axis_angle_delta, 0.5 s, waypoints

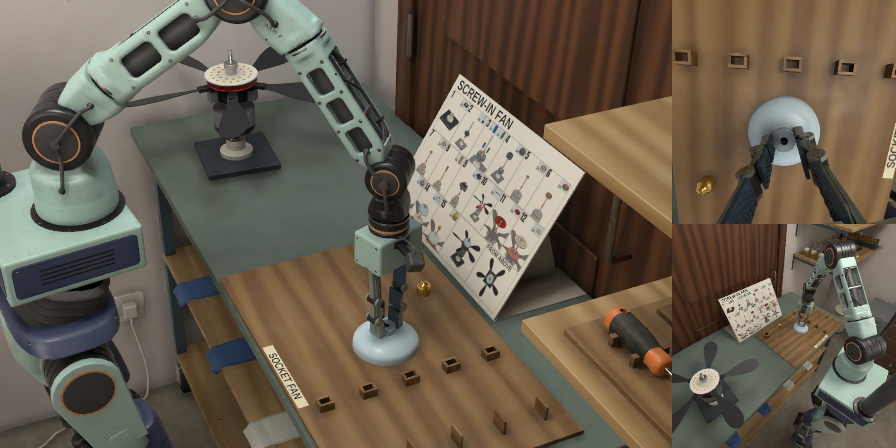R 430 -301 61, 0 0 -100, -97 -22 0, 29. Base. Camera -299 -1432 1122, 41 73 -54, 87 -49 -1

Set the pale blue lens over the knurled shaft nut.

position: 0.1 1.1 3.6; rotation: -0.01 -0.02 1.00 1.5; gripper: 0.0
base: 0.0 0.0 0.0
